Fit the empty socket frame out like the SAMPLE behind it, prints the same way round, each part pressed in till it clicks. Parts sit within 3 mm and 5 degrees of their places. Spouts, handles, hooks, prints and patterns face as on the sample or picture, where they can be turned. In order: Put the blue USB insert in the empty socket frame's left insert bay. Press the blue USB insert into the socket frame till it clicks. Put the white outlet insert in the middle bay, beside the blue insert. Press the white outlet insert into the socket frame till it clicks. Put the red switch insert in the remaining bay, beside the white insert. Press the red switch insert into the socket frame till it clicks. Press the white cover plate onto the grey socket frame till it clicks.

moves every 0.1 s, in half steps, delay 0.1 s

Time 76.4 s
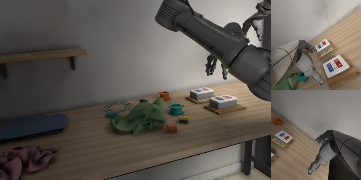C515 R662518565500600500464500593104t509490633i525612635m507613635r489613631e744512528 L604556527500600501534501406104t509511633i526387635m507387635r489456571e538483456

L491482495e495496490
L497492497e499498497
hold
hold
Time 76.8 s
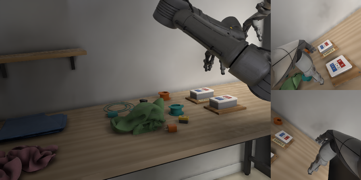C515 R662518565500600500464500593104t509490633i525612635m507613635r489613631e744512528 L602551527500600501534501406104t509511633i526388635m507387635r489456571e537481452

hold
hold
hold
hold
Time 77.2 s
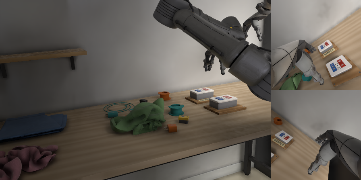C515 R662518565500600500464500593104t509490633i525612635m507613635r489613631e744512528 L602551527500600501534501406104t509511633i526388635m507387635r489456571e537481452

hold
hold
hold
hold
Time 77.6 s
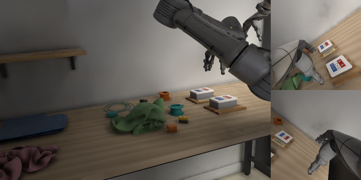C515 R662518565500600500464500593104t509490633i525612635m507613635r489613631e744512528 L602551527500600501534501406104t509511633i526388635m507387635r489456571e537481452

done
